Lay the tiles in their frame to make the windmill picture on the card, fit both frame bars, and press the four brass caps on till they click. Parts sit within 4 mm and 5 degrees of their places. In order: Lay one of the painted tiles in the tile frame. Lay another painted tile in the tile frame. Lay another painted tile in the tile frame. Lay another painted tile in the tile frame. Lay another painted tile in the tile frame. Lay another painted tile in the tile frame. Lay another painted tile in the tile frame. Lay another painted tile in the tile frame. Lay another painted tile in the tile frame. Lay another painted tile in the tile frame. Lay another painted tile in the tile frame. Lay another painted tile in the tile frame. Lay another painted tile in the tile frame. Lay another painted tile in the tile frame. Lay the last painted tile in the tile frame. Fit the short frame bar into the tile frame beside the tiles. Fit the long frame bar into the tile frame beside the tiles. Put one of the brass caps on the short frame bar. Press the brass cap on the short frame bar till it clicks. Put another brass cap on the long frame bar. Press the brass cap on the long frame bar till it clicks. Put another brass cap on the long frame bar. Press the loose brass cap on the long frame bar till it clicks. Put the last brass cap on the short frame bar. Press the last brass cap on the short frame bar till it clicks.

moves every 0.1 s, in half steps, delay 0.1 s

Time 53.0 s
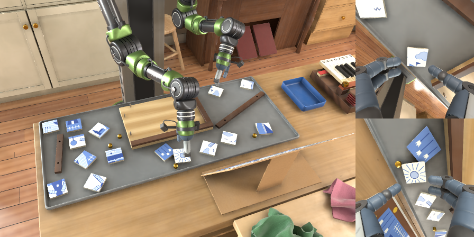C547 R514721418500600501483499599050t500466631i512533632m488533632e455673501 L555716511500600500460500408050t500534631i512467632m488467632e515686595

R495556504
R497538503
R499526503
R498516501
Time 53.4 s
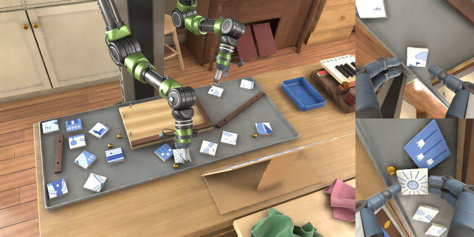C547 R513729419499600500481500598050t500466631i512533632m488533632e455674502 L555716511500600500460500408050t500534631i512467632m488467632e515686595

R498508501t500504498i500496498m500496498
Rt500505498m500495498
Ri500501500m500501500
Rt500501500i500501500m500501500
Rt500505498i500497499m500497499
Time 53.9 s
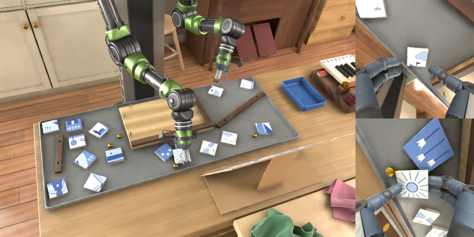C547 R513730418500600500481500598048t500468630i512533632m488533632e454674502 L555716511500600500460500408050t500534631i512467632m488467632e515686595

R499502503t500509497i500493498m500492498
Rt500512495i500491497m500490497
Rm500491498
R499500503
hold
R499498503
R499496503
R499494503
hold
